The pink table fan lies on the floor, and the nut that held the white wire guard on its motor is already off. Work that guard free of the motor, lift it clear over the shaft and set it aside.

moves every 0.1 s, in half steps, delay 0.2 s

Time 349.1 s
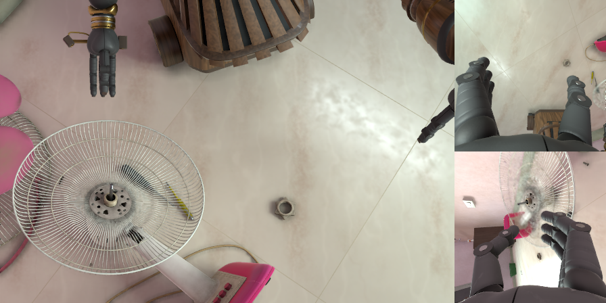C570 R433866421501534406478592533038t500471645i523527646m500527646r477527646e419771515 L627811376503598482406496466126t500576645i523426647m500426647r477426647e599794458

R500540500e500538500 L500540500e498540500
R500548500e502546498 L500548500e498544502
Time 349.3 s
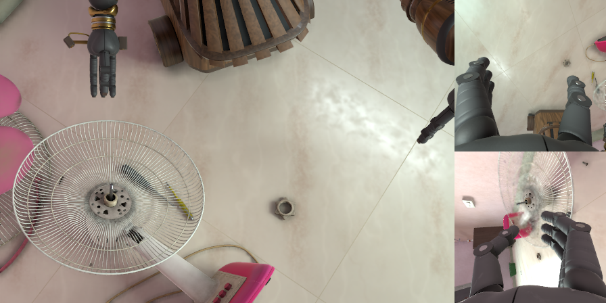C570 R433869421501534406478592533038t500471645i523527646m500527646r477527646e419774515 L627814376503598482406496466126t500576645i523426647m500426647r477426647e599796458

R500550500e504548496 L500550500e498544504
R500544500e502542498 L500544500e498542502
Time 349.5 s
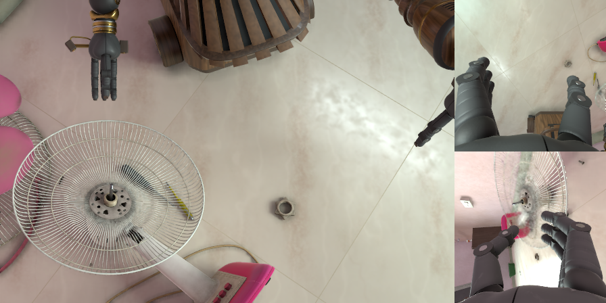C570 R433874421501534406478592533038t500471645i523527646m500527646r477527646e420779514 L627820376503598482406496466126t500576645i523426647m500426647r477426647e598801458

R500538500e498538500 L500538500e500540500
R500536500e498538500 L500536500e500540500
